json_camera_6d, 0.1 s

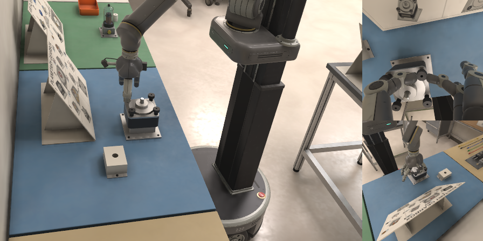R -208 -98 1642, -12 79 60, -4 -60 80, 19, tips 0 -24 158, 30 99 175, 0 18 160, -30 94 176. Base. Camera 1044, 12 -79 -59
{"arm": {"position": [-0.208, -0.098, 1.642], "rotation": [-0.992, -0.072, -0.106, -0.041, -0.603, 0.797], "gripper": 0.019, "thumb": [0.000, -0.024, 0.158], "index": [0.030, 0.099, 0.175], "middle": [0.000, 0.018, 0.160], "ring": [-0.030, 0.094, 0.176]}, "base": [0.000, 0.000, 0.000]}

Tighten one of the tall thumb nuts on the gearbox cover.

{"arm": {"position": [-0.208, -0.098, 1.642], "rotation": [-0.989, -0.150, -0.001, 0.088, -0.588, 0.804], "gripper": 0.003, "thumb": [0.000, -0.016, 0.154], "index": [0.030, 0.099, 0.175], "middle": [0.000, 0.005, 0.154], "ring": [-0.030, 0.094, 0.176]}, "base": [0.000, 0.000, 0.000]}
